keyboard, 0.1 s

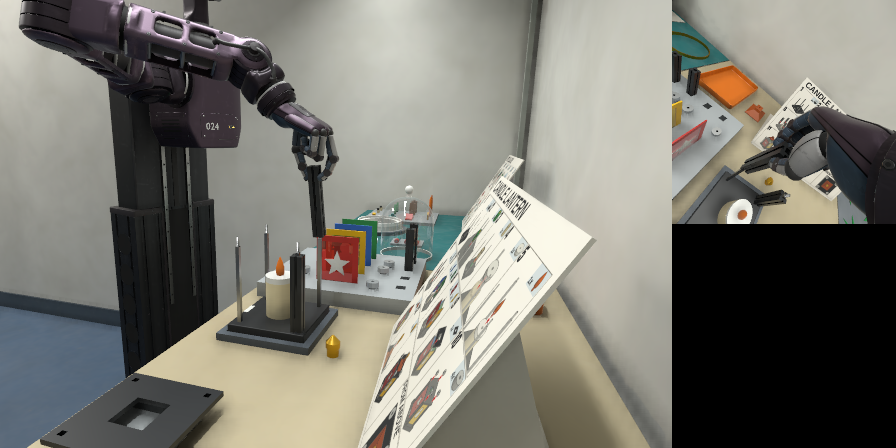R -33 59 701, 6 100 3, 96 -5 -26, 13, tips 13 26 104, 21 51 105, 5 51 105, -9 36 47, -18 35 43. Base. Camera 287, 0 20 98, 100 -2 0

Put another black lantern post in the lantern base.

> f2 x13
